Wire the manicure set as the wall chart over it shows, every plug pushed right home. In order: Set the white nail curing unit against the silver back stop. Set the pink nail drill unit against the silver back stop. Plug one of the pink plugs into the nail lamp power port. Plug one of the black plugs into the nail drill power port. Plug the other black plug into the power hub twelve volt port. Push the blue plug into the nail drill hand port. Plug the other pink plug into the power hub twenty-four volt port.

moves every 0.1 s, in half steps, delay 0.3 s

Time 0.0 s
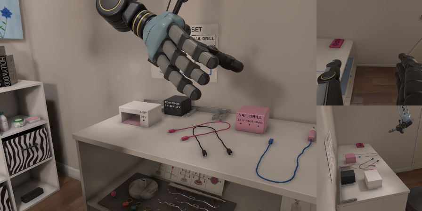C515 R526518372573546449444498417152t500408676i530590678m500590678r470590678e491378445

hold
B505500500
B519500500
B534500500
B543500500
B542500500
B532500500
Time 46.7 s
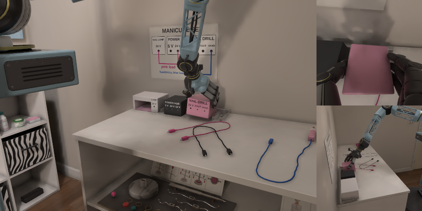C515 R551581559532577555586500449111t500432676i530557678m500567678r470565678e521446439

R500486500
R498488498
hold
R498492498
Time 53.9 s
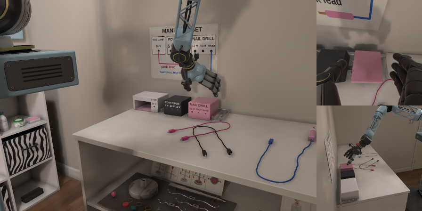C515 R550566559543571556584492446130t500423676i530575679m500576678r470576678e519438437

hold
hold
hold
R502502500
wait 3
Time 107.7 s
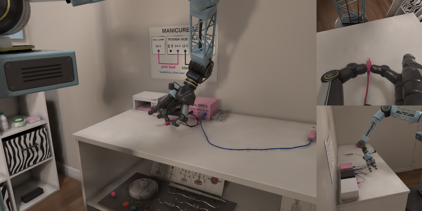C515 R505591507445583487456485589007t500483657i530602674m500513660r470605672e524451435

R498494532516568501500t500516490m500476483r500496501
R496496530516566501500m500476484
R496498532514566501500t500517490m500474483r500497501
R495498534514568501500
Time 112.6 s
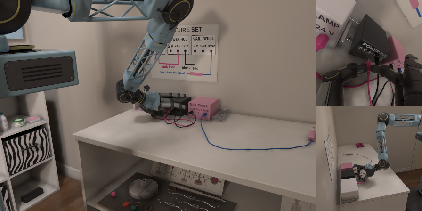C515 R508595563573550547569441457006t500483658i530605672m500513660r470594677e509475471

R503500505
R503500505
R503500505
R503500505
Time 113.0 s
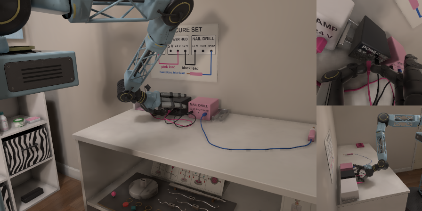C515 R509595565573550547568442456006t500483658i530605672m500513660r470594677e508476471

R500500500t500511494i500503498m500483490r500500499
Rm500481489
hold
Rr500501500
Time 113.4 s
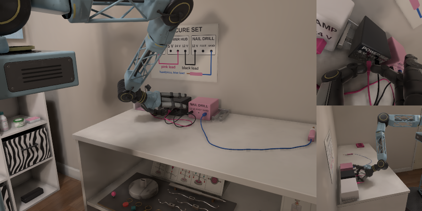C515 R509595565573550547568442456006t500483658i530605672m500512660r470594677e508476471

Rt500512493
hold
Rt500511494i500502499m500483490r500498501
R497500493t500508496m500487493
R492500486500498498500r500499500
R491500482
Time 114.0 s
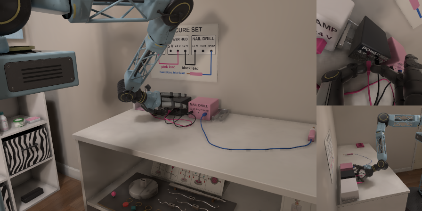C515 R509595565573550547568442456006t500483658i530606671m500512660r470594677e508476471

R493500484
R496498491498500500500
hold
hold
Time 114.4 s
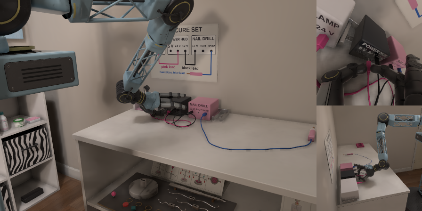C515 R508595562573549548568441457006t500483658i530607671m500512660r470593676e509475471

hold
R500500500
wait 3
R502500502502500498500
R503500507504498499500
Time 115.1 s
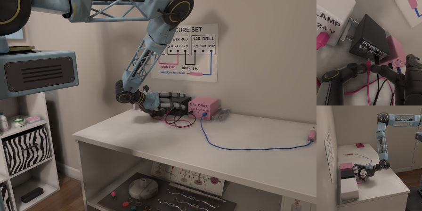C515 R507595562573549547568441457006t500483658i530607671m500512660r470594676e509475471

R505502507504498499500
R505500507504498499500
R503500507504498499500
R503500507
R503500505502498498500
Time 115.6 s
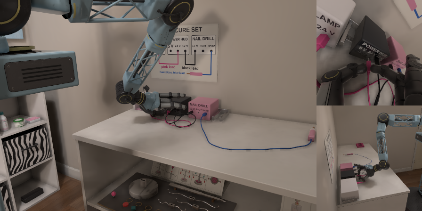C515 R508595563573548549568441456006t500483658i530607671m500512660r470594676e509476471

R504500503
R504500503500500500500
R503500505
R503500505
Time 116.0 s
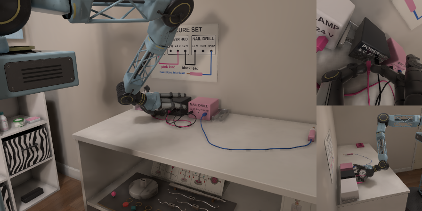C515 R509595564573546551568441456006t500483658i530607671m500512660r470594676e509477471

R501500504
R503498505t500509495m500485492r500501500
Rt500511494m500483490
R500500500t500513493m500480488
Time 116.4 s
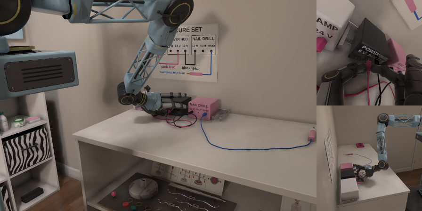C515 R509596565573546551568441456006t500483658i530607671m500512660r470594676e508477471

hold
hold
hold
hold
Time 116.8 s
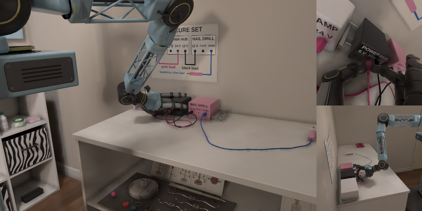C515 R509596565573546551568442456006t500483658i530607671m500512660r470595676e508477471

hold
R495498493t500509495m500485492r500498501
R492498486t500508496m500486493
R491500482r500499500
R493500484
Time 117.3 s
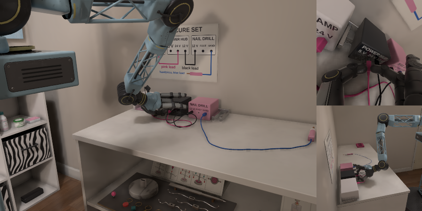C515 R509595564573546551568442456006t500483658i530607671m500512660r470594677e508476471

hold
R498500498
hold
hold
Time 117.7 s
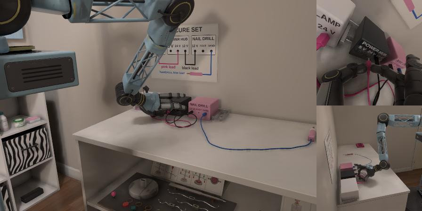C515 R508595562573546551568442456006t500483658i530607671m500513661r470593677e509476471

hold
R502500502
R503500505
R504500509498500500500
R504500509
R506500509
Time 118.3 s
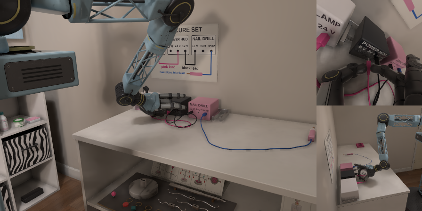C515 R508595562573546551568441456006t500483658i530607671m500513661r470593677e509476471

R505500507
R503500507
R503500507
R503500505
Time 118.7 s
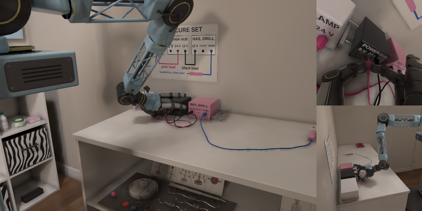C515 R509596564573546550568441456006t500483658i530607671m500513661r470593677e508476472

R505500505
Rt500510494m500483490r500501500
R500500500t500512493m500481488
Rt500513493m500480488
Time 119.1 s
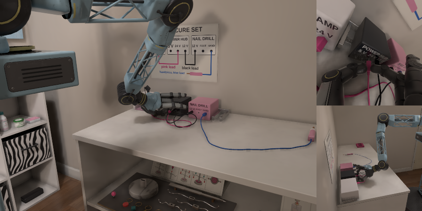C515 R509596565573547550568441456006t500483658i530607671m500513660r470593677e508476472

hold
hold
hold
hold
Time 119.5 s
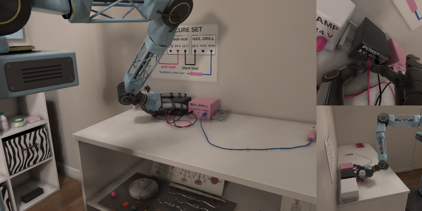C515 R509596565573547550568441456006t500483658i530607671m500512660r470594676e508476472

R495498493t500511494i500499500m500482490r500498501
R491496486t500508496m500486493
R489496484t500508495i500499501r500499500
R492498486i500496502
hold
R498500498i500498501m500486492r500501499
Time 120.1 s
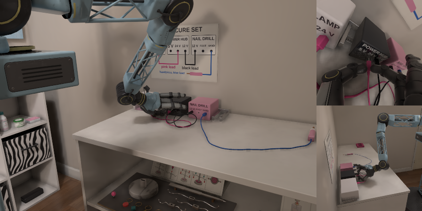C515 R508595563573547551568441456006t500483658i530606671m500513661r470593677e508475471

Ri500497501
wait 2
R502500502i500496502r500501500
R503500505502502500500
R503498507
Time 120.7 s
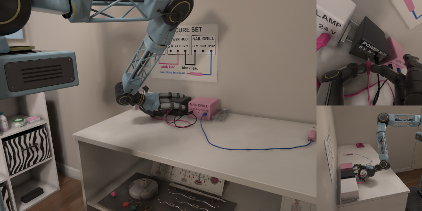C515 R507595562573547550568441456006t500483658i530600674m500513661r470593676e508475471

R502498509
R504498509
R505500507
R503500507
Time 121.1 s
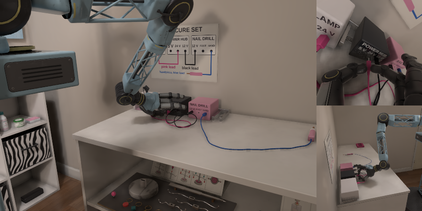C515 R508595564573546550568442455006t500483658i530597676m500513661r470595676e508476472

R503500507
R503500507
R503500505
R503498505
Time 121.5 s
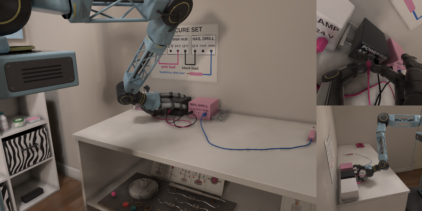C515 R509595565573546550568442455006t500483658i530597676m500513661r470594676e508476472

Rt500510494i500499500m500483490
R500500500t500512493m500480488
Rt500513493i500498500
hold
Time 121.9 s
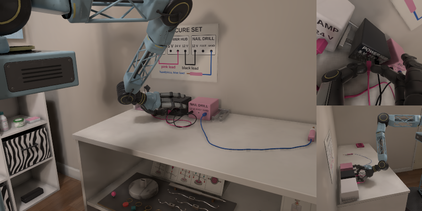C515 R509595565573546550568442455006t500483658i530596676m500512660r470594676e508476472

hold
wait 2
R498498491t500510495i500498501m500483491r500498501
R493498484500500498500t500508496i500499501m500486493
R492500480r500499500
